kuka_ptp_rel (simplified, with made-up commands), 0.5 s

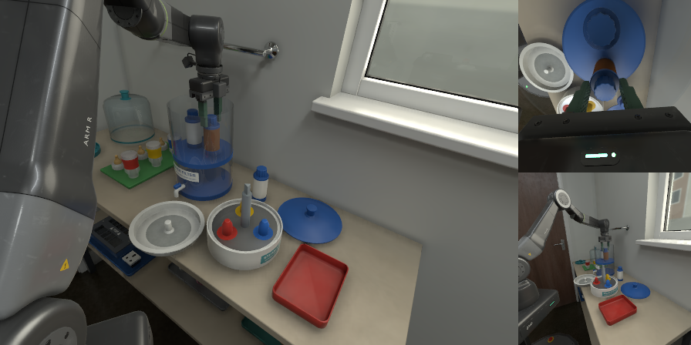R joints -65 48 53 0 78 -60, 388 544 994, 0 0 -100, 82 57 0, 47. Torso joints 435. Base. Camera 230 -166 1297, 35 76 -55, 93 -37 8

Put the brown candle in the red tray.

PTP_REL {A1 -0.09, A2 -0.16, A3 0.28, A4 -0.35, A5 -0.33, A6 57.99}
